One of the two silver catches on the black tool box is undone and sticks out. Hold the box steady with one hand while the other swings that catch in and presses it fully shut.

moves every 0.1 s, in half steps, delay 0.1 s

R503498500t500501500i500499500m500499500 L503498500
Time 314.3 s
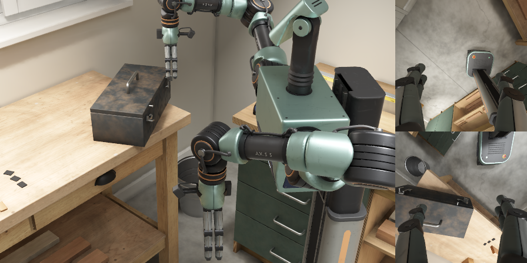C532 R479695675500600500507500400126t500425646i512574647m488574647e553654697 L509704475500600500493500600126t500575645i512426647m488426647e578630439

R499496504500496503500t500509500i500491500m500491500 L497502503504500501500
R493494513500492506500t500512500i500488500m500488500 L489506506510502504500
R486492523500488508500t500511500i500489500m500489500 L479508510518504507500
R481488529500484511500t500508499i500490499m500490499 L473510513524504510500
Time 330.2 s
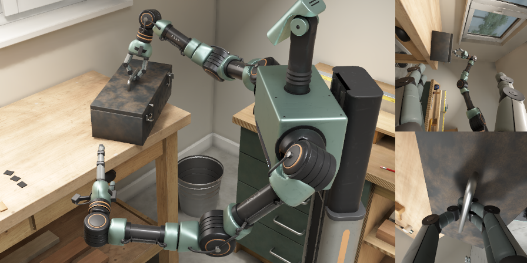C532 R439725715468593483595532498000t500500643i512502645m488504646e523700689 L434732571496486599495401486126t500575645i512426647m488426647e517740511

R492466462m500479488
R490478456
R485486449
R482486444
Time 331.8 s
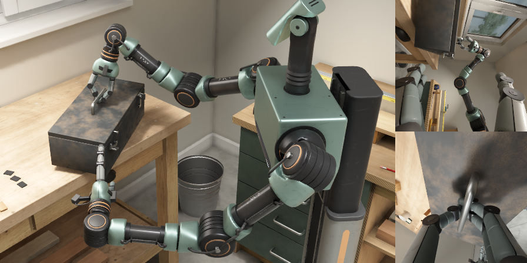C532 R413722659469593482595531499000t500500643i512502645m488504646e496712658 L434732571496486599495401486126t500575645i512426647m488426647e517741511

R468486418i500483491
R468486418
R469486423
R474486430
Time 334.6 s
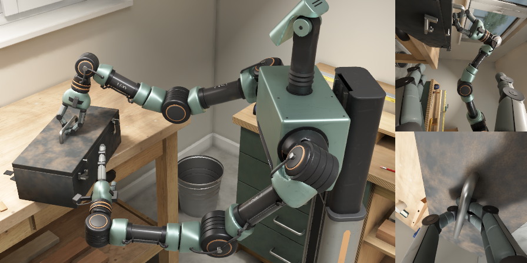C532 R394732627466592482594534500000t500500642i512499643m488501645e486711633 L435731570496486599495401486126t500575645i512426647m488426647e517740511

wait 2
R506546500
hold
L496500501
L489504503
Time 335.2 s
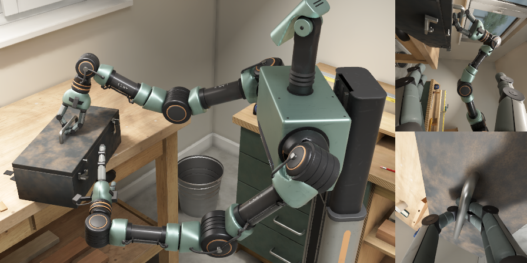C532 R394732627465592482594535500000t500500642i512499643m488501645e486711633 L435731570496486599495401486126t500575645i512426647m488426647e516740511

L482510504497498500500
L470512507496498501500
L461512509496498501500
L452510512496496501500
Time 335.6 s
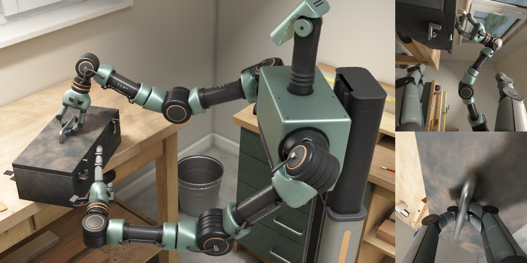C532 R394732627465592482594535500000t500501642i512499643m488500645e486711633 L431733570495487599496401487126t500575645i512426647m488426647e513737511

L449508512496496501500
L448504513496496501500
Ri500486492 L452502512496496501500
L466496512496496501500
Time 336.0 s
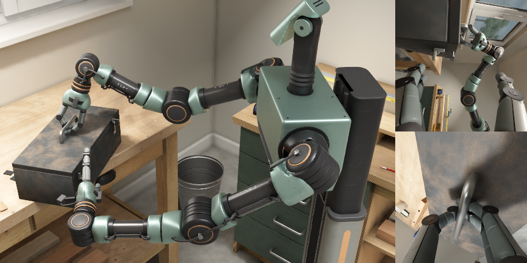C532 R394732627465592482594535500000t500501642i512499643m488500645e486711633 L421735573493490599498401489126t500575645i512426647m488426647e503726510

L485490510
L494482509
L497474506
L500470506
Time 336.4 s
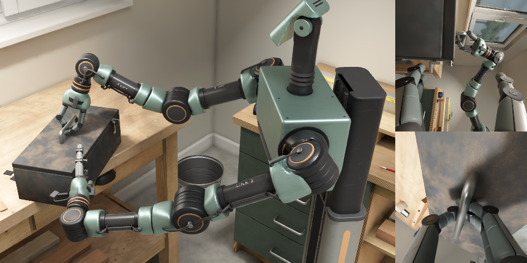C532 R394733627465592482594535500000t500501642i512499643m488500644e486711633 L417732574491491599499400491126t500575645i512426647m488426647e499719510

L500468508
L502468513
L503472517i500502501
L503472523
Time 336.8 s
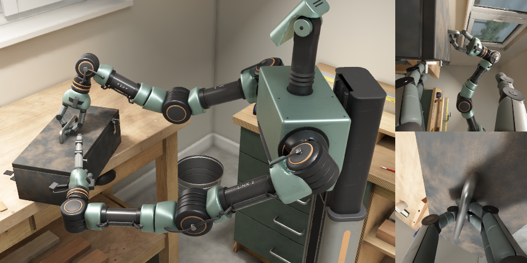C532 R394733627465592482594535500000t500501642i512499643m488500644e486711633 L417726576491492599499400491126t500575645i512425646m488426647e501722512

R507546498 L503476525i500503501
R507548496 L505486524
L505490524i500503501
R506550491 L505496524
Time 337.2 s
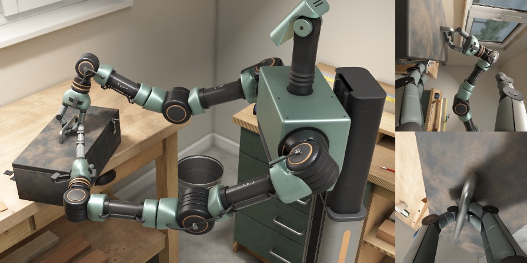C532 R394733627465592482594535500000t500501642i512498643m488500644e486711632 L418721581491492599499400491126t500575645i512426646m488426647e502723515

R506552489 L503500525
L505502530i500504502
R506554489 L506502534i500505502
R506554489 L508504535i500506503
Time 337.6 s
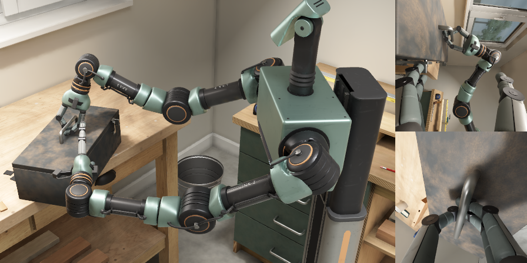C532 R394733626465592483594535500000t500501641i512498643m488500644e486711632 L419720583490494599500400494126t500575645i512424645m488426647e503724517

L508504535
L506506534i500508503
hold
L506506534i500509504
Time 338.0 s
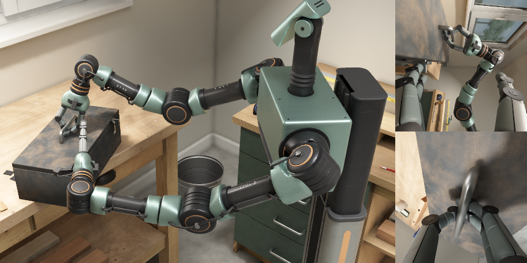C532 R394733624465592483593536500000t500501641i512498643m488500644e486711631 L419720583490496599500400496126t500575645i512423645m488426647e503724517

Li500509504
L506504531i500510504
R507554498 L502504510i500512505
L497504486i500513505
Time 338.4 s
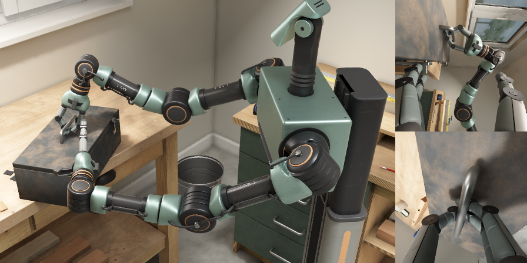C532 R394733625465592483593536500000t500501641i512498643m488500644e486711631 L419720584490497599500400497126t500575645i512422645m488426647e503724517

R507554498 L501502476i500513505
L510498473i500509503
R507548498 L522500469i500497499
R507538498 L535500464i500493497
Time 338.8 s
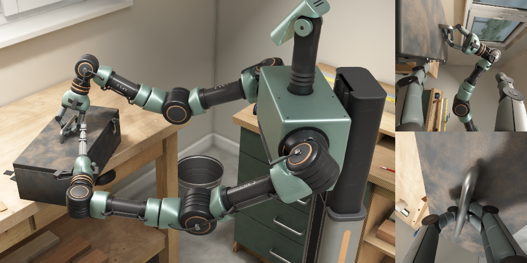C532 R394733625465592482593536500000t500501641i512498643m488500644e486711631 L420720580491492599499400492126t500575645i512434650m488426647e504726515

R506528497 L548498460i500492497
R506516497 L556494451
R507506498 L555492453
R507498498 L545490457
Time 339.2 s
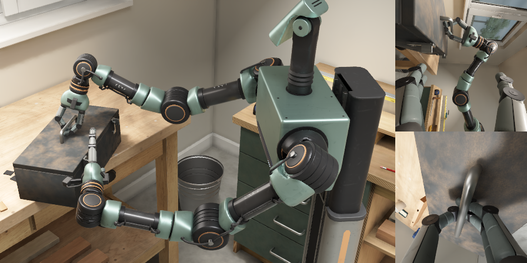C532 R394732625468593482594533500000t500501641i512499643m488500644e485710631 L430719570491492599498400492126t500575646i512427647m488426647e515739512

R506496500 L534490466
R504506499 L525494474
L517496486
L508498494
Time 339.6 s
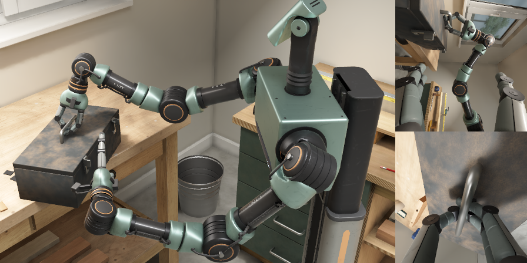C532 R394732625468593482595532500000t500501642i512499643m488500644e485710631 L437718564491492599498400491126t500575645i512426647m488426647e519743508

R506496500
hold
R504506499
hold
